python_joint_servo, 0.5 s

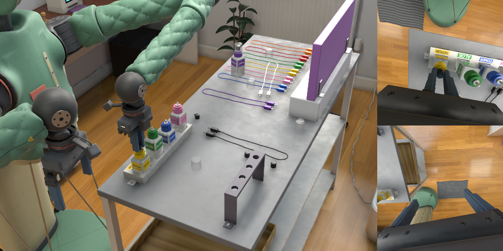R joints 110 82 -85 128 107 -107 49, 524 -444 287, 0 0 -100, 0 -100 0, 110. L joints 108 22 -102 128 99 -76 -90, 497 -69 118, 0 0 -100, 22 98 0, 17. Torso joints 570. Base. Camera 1051 -1091 998, -29 76 -58, 95 32 -4
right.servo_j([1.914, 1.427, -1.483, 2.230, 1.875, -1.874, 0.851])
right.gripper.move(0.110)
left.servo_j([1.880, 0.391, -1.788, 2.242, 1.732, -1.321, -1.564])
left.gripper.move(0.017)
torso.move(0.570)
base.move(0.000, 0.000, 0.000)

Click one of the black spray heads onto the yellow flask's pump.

right.servo_j([1.915, 1.425, -1.482, 2.226, 1.876, -1.875, 0.850])
left.servo_j([1.873, 0.388, -1.801, 2.240, 1.721, -1.312, -1.564])
left.gripper.move(0.008)
torso.move(0.568)
